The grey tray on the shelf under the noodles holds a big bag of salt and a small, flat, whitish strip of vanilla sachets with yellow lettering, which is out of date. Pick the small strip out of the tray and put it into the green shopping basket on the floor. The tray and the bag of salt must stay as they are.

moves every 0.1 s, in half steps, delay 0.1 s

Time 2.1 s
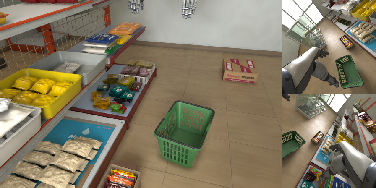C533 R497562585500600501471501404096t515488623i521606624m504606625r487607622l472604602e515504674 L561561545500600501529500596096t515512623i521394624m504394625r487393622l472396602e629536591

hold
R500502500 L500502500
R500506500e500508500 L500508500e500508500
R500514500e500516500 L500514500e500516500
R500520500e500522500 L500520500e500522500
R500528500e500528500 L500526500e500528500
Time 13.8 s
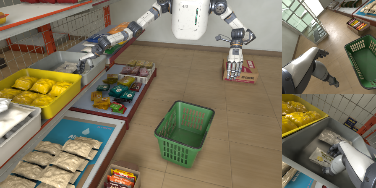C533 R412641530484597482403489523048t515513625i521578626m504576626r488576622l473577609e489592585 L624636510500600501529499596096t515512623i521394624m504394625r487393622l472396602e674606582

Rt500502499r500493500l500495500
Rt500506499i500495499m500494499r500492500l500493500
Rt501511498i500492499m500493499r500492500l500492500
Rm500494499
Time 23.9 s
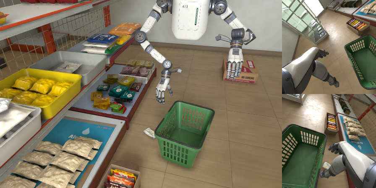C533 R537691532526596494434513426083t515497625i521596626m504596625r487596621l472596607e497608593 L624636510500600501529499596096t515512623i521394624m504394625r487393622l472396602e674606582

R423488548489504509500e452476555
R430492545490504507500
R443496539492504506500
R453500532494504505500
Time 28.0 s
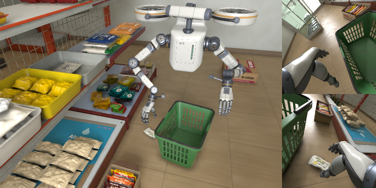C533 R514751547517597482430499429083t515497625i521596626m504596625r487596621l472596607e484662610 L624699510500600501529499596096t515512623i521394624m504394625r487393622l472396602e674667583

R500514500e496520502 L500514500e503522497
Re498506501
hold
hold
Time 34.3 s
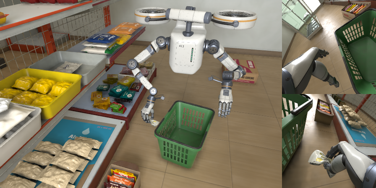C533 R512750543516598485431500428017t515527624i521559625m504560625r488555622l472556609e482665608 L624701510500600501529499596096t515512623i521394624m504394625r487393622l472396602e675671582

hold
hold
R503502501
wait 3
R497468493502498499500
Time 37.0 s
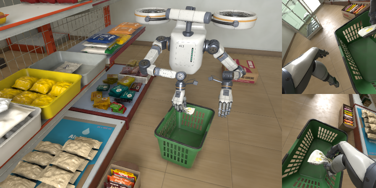C533 R568706516536592513444533424017t516527624i521559625m504560625r488555622l472556609e507651565 L624701510500600501529499596096t515512623i521394624m504394625r487393622l472396602e675672582

R519598502
R507604506
R501604506e522540519
R500602504e527536516
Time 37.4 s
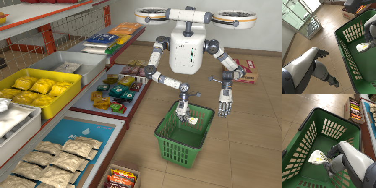C533 R574728516537592513444533424017t516527624i521559625m504560625r488555622l472556609e515662567 L624701510500600501529499596096t515512623i521394624m504394625r487393622l472396602e675672582

R500600504e533536515
R502592504
R501588502
R500578500
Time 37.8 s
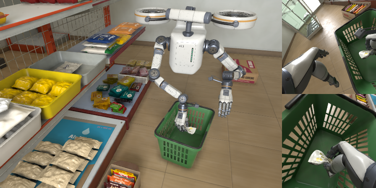C533 R574747517537592513444533424017t516527624i521559625m504560625r488555622l472556609e522669570 L624701510500600501529499596096t515512623i521394624m504394625r487393622l472396602e675672582

R500568500
R500560500
R500552500
R499542498
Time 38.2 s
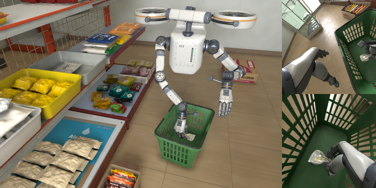C533 R574765517537592513444533424017t516527624i521559625m504560625r488555622l472556609e533675574 L624701510500600501529499596096t515512623i521394624m504394625r487393622l472396602e675672582

R499532498
R499516498
hold
hold
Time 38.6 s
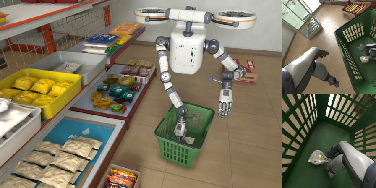C533 R574772517537592513444533424017t516527624i521559625m504560625r488555622l472556609e543676575 L624701510500600501529499596096t515512623i521394624m504394625r487393622l472396602e675672582

R500500500
hold
Rt499500500i500501501m500501501r499500500l500501501
R500500500t499493501i500510502m500510502r499511501l498510503
Rt499482501i500524502m500521502r499527501l498523502
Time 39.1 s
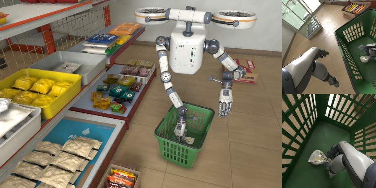C533 R574772517537592513444533424018t515527624i521559625m504560625r488555622l472557609e543676575 L624701510500600501529499596096t515512623i521394624m504394625r487393622l472396602e675672582

Rt500478500i499525500m500524500r501531500l499527500
Ri500521498r501521499l502522497
Ri500511498m500512498r501512498l501514497
Rm500507499l502508497
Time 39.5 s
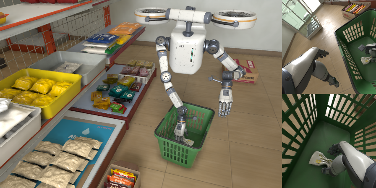C533 R574772517537592513444533424063t515506625i521585626m504584626r487586623l471585611e543676575 L624701510500600501529499596096t515512623i521394624m504394625r487393622l472396602e675672582

hold
hold
Rl500501500
R500494500
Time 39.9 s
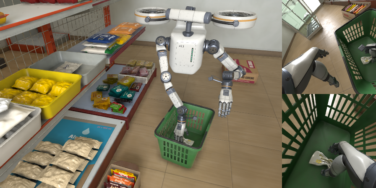C533 R574772517537592513444533424072t515503624i521590625m504591625r488591622l473593608e543676575 L624701510500600501529499596096t515512623i521394624m504394625r487393622l472396602e675672582

R500474500l500499500
R497450499501500497500l500499500
R498430501
R498414501500500500500
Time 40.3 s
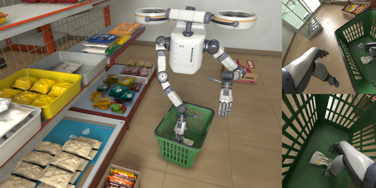C533 R574768517537592513444533424072t515503624i521590625m504591625r488591622l473592608e535676574 L624701510500600501529499596096t515512623i521394624m504394625r487393622l472396602e675672582

R501406502
R500400500
R501402502
R501400502
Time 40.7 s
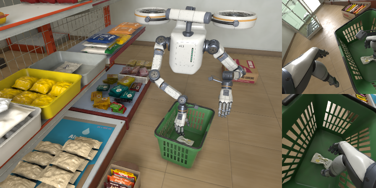C533 R573747517537592512444533424072t515503624i521590625m504591625r488591622l472592608e521671572 L624701510500600501529499596096t515512623i521394624m504394625r487393622l472396602e675672582

R501400502e469460481
R501402502e475458479
R500404500e480460481
R500414500
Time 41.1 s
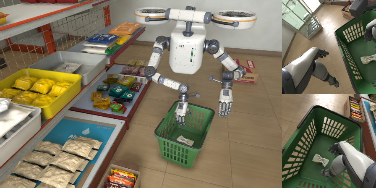C533 R573725517537592512444533424072t515503624i521590625m504591625r488591622l472592608e514663568 L624701510500600501529499596096t515512623i521394624m504394625r487393622l472396602e675672582

R502420499
R501438502
R500464500
hold
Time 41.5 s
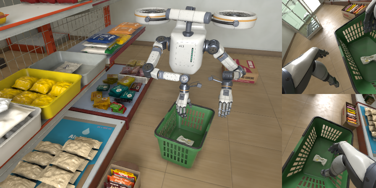C533 R574708517538592513444533424072t515503624i521590625m504591625r488591622l472592608e511656566 L624701510500600501529499596096t515512623i521394624m504394625r487393622l472396602e675672582

hold
hold
hold
hold
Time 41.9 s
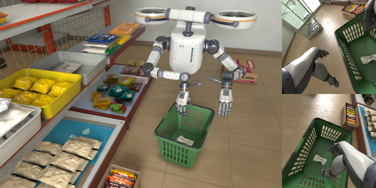C533 R574707517538592513444534424072t515503624i521590625m504591625r488591622l472592608e511656565 L624701510500600501529499596096t515512623i521394624m504394625r487393622l472396602e675672582

hold
hold
hold
hold
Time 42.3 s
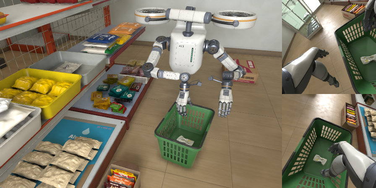C533 R574707517538592513444534424072t515503624i521590625m504591625r488591622l472592608e511656565 L624701510500600501529499596096t515512623i521394624m504394625r487393622l472396602e675672582

done
